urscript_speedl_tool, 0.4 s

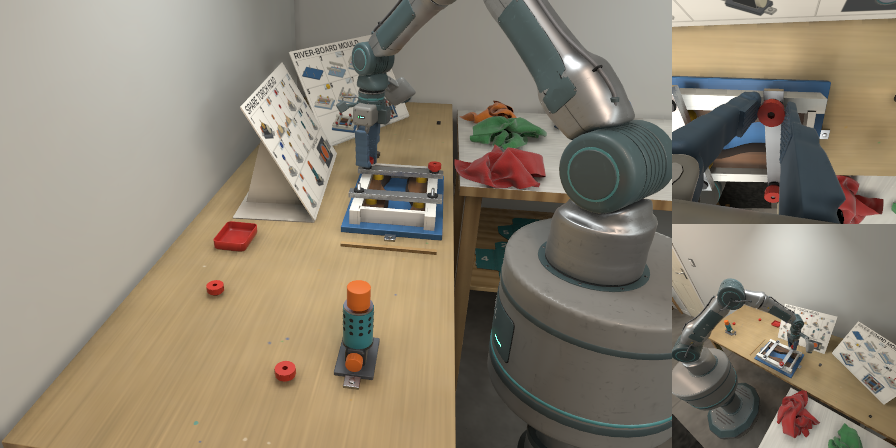R 82 519 1297, -1 100 0, 43 0 90, 30. Base. Camera 598, 0 48 88, 100 0 0

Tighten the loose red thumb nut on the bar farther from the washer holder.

speedl(in_tool([-0.008, -0.003, 0.000, -0.01, 0.00, 0.61]), a=5)
rq_move(128)
set_base([0.000, 0.000, 0.000])
